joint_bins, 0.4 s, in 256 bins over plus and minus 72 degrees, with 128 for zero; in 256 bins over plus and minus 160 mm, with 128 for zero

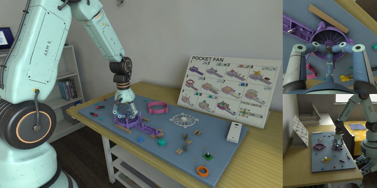R joints -9 12 124 -4 32 -77, 365 59 41, 1 -1 -100, 2 100 -1, 17, tips 0 -18 132, 13 7 132, -15 8 133. Torso joints 147. Base. Camera -111 -498 441, 67 64 -37, 67 -74 -6

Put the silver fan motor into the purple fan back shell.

128 129 128 128 127 128 5 128 128 128 128 128 128 128 128 128 128 128 128 128
